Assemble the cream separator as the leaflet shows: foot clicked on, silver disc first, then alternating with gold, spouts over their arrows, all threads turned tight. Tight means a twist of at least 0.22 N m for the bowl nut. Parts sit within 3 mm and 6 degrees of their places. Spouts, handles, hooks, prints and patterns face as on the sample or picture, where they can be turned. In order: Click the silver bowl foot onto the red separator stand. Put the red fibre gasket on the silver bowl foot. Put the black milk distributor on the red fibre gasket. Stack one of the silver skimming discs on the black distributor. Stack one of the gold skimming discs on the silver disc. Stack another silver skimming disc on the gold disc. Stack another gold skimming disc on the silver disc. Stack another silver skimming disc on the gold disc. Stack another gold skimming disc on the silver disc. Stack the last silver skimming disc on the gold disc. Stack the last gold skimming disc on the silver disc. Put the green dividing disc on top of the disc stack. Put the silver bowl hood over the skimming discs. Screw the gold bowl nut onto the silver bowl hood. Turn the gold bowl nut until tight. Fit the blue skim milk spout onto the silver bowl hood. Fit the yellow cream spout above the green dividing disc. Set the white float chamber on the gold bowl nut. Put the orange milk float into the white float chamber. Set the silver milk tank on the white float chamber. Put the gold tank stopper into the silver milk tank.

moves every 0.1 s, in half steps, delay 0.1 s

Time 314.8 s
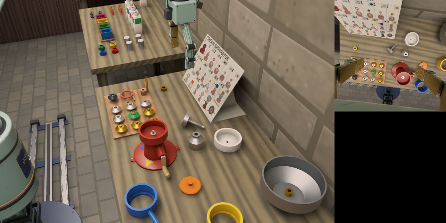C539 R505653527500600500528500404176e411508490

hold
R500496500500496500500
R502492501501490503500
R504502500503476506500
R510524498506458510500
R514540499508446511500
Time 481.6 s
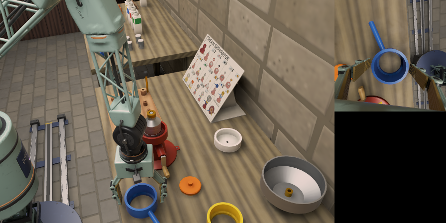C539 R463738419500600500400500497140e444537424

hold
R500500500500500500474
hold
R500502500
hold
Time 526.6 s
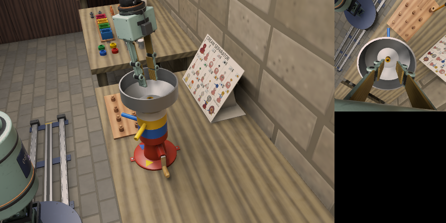C539 R472646492512599491566499575045e376485473

R490478605503508504500
R486498612504508505500
R486518612506506505500
R487530611506506505500
R486538608507506504500
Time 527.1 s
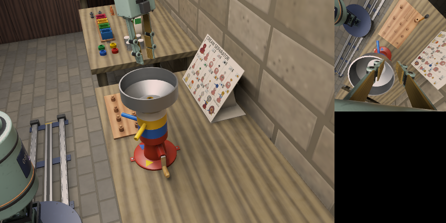C539 R469644520508599491571500571045e379489486

R487544606507506504500
R487546602507506504500
R487550602508506502500
R487554602508506502500
R488556600506506501500
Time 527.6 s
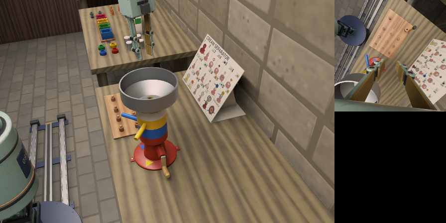C539 R465655547505600494575500566045e387497502

R489560598505506503500
R485560596507506504500
R486562595508504502500
R488564595508504502500
R489566594506506501500
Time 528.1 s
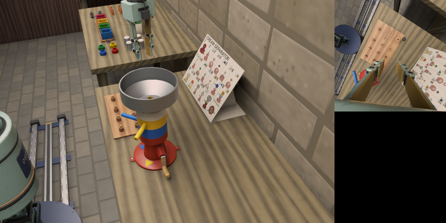C539 R462670573503600496579501562045e394509520

R489572589505506503500
R488578584506506501500
R489582578506504501500
R491586565506504501500
R495584549
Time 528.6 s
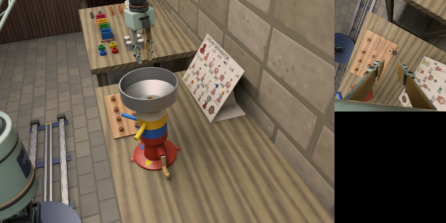C539 R460690595500600497582501558045e401525538

R495568527
R498544512
R500522504504500500500
hold
hold
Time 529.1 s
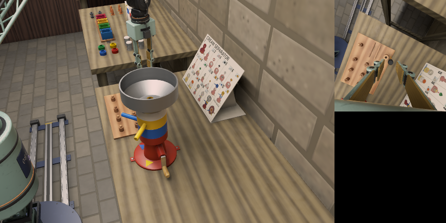C539 R459703600500600499582501557045e404531543

hold
R499510497
R499520497
R501534498
R502540501
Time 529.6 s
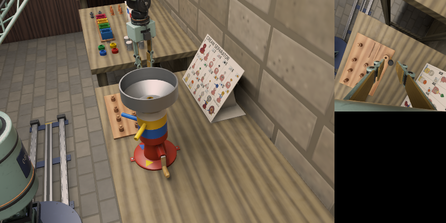C539 R459705600500600500582501557045e406533544

R502536501
R500526500
R500516500
R500510500
hold
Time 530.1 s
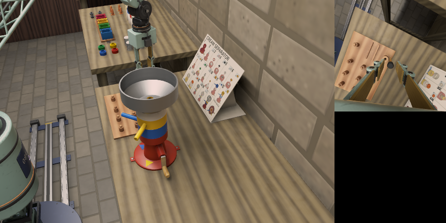C539 R459713600500600500582501557045e408537547

hold
hold
R500500500500500500471
hold
hold
hold
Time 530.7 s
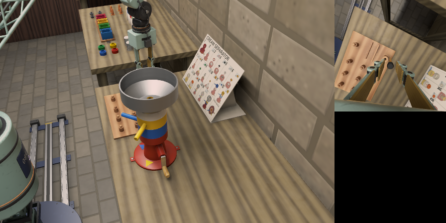C539 R459713600500600500582500557031e408537547

hold
hold
hold
R500500500500500500494
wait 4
R500486500
R500468500
R499436497
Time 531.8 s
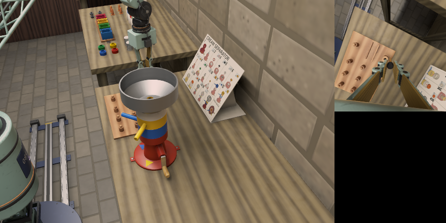C539 R459711600500600500582500557021e407535545

R501412494
R502396488
R502392483
R503392477
R504390471
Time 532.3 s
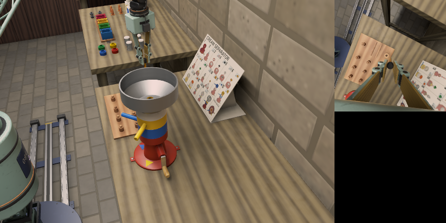C539 R459686597500600500582499557021e398519534

R505394464
R504396457
R506400449
R509404439
R510410433
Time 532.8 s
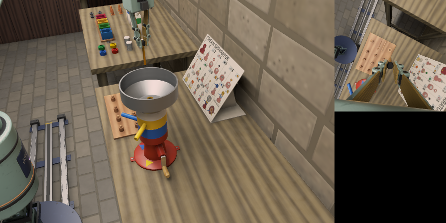C539 R461658586501600501582499557021e389504518

R510414426
R511422420
R512428413
R513434410
R514438405
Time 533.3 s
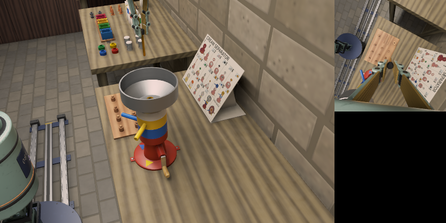C539 R463637565500600501582499557021e381493500

R514446401
R513452398
R515456395
R516460393
R516464393
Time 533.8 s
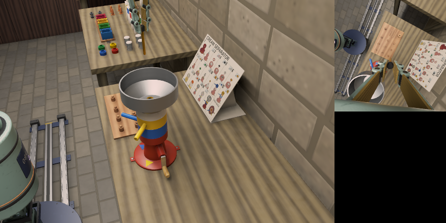C539 R467623538500600502582499557021e374486483

R516468393
R515474390
R514482388
R517494387
R517506387
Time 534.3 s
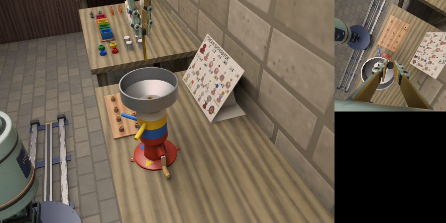C539 R470616509500600502582499557021e369482470

R515530395
R513554407
R510576433
R507586456
R502570479
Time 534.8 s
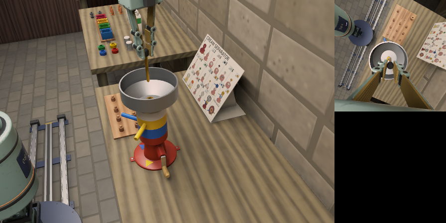C539 R473628486499600501582500557021e376484465

R500546491
R500520500
hold
R500500500
hold
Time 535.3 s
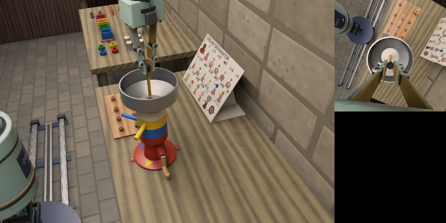C539 R474636484500600499582501557021e378485465

hold
hold
R498506499
R498514499
R500516500
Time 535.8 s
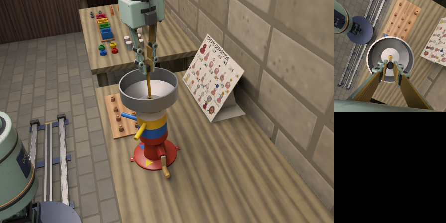C539 R473637484500600500582500557021e379485465

R500514500
R500514500
R500518500
R500520500
R500520500
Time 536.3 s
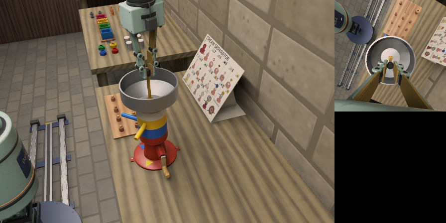C539 R473642484500600500582501557021e382487466

R500516500
R500510500
R500506500
hold
hold
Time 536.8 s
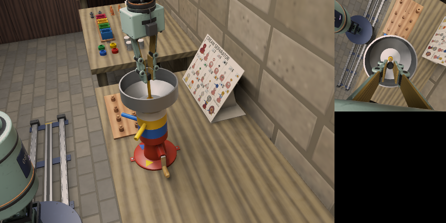C539 R473645484500600500582501557021e383487466

R500502500501500498510
R500502500501500498504
hold
hold
hold
hold
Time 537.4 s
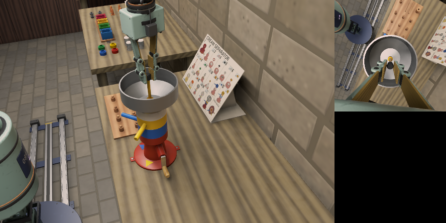C539 R473646484500600500582500557025e383487466

R500494500500500500520
R500482500
R500460500
R498436499
R488420498
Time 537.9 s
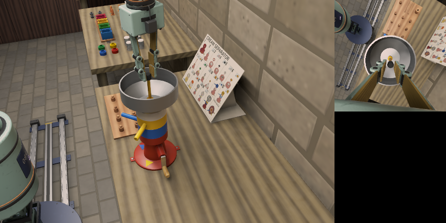C539 R473639484500600500582500557044e378485465

R473414495
R451420490
R431432484
R421446483
R421458483
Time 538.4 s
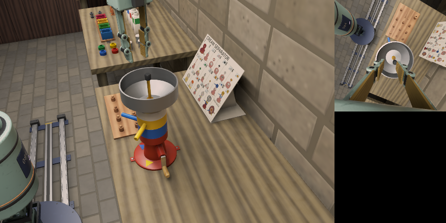C539 R462619481502600500582499557045e356478461

R434470488
R455482490
R476492494
hold
hold
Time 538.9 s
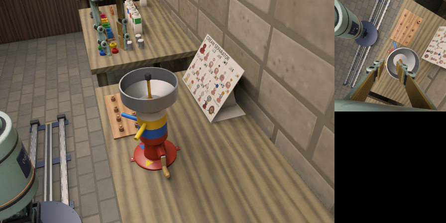C539 R449613479502600500582499557045e344475458

hold
hold
hold
hold
hold
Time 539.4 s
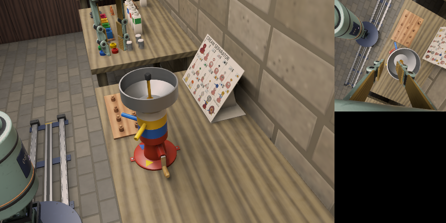C539 R449613479500600500582500557045e345475458

hold
hold
hold
hold
hold
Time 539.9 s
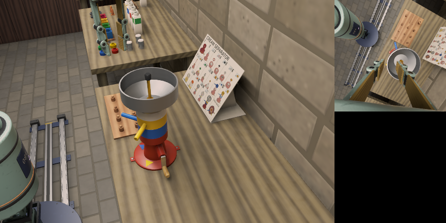C539 R449613479500600500582500557045e345475458

done
